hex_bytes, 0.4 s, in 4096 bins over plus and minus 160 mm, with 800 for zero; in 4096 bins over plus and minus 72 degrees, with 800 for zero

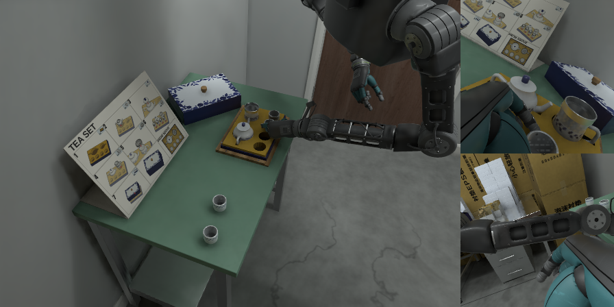R 515 798 1024, 55 61 -58, -73 0 -69, 39, tips 15 10 124, 15 84 126, 6 44 74, -10 40 66. L 151 917 1046, -23 56 79, 96 -1 29, 24, tips 15 -20 124, 16 -73 125, 6 -45 62, -10 -43 55. Base. Camera 970, 0 72 70, 100 0 0

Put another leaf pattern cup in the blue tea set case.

80080080080080080097F8008008008008008008008008008008008007F37FF802800800800B1E7FE91482C7EC6F7830800800800800800800800800800
